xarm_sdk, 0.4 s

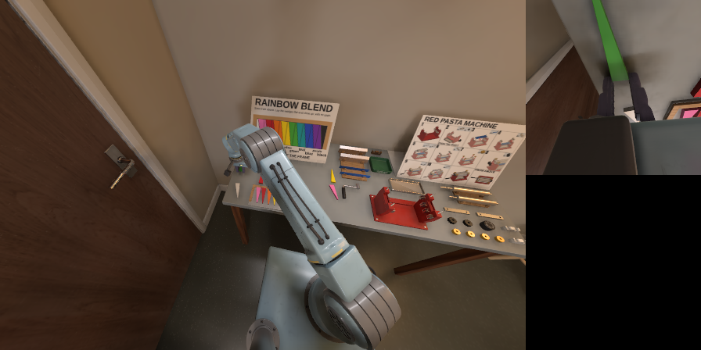R 534 443 15, 0 0 -100, 5 -100 0, 20. Camera 12 200 724, 58 13 -80, 22 -98 0
arm.set_servo_cartesian([534.1, 442.8, 14.8, -180.0, -0.1, 2.7])
arm.set_gripper_position(234)

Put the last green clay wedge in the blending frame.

arm.set_servo_cartesian([528.1, 433.3, 36.5, -180.0, -0.1, 2.6])
arm.set_gripper_position(6)
